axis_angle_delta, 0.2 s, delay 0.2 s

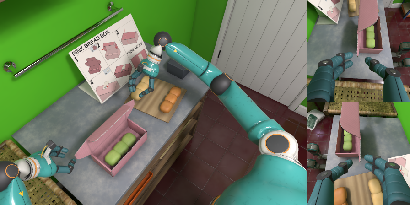R 649 -193 203, 8 62 -78, 99 1 11, 28, tips 0 -23 145, 12 22 146, -12 22 147. L 649 182 199, 10 -61 -78, -99 -1 -11, 28, tips 0 23 145, 12 -22 147, -12 -22 147. Base. Camera 224 245 916, 37 -48 -79, -79 -61 0

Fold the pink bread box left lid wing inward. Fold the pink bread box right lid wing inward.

right position: 0.4 2.1 -2.8; rotation: -0.27 0.80 -0.54 1.9; gripper: 2.8; thumb: 0.0 0.0 0.0; index: 0.0 0.0 0.0; middle: 0.0 0.0 0.0
left position: 1.1 -2.6 -2.7; rotation: -0.01 0.77 -0.63 1.5; thumb: 0.0 0.0 0.0; index: 0.0 0.0 0.0; middle: 0.0 0.0 0.0
base: 0.0 0.0 0.0
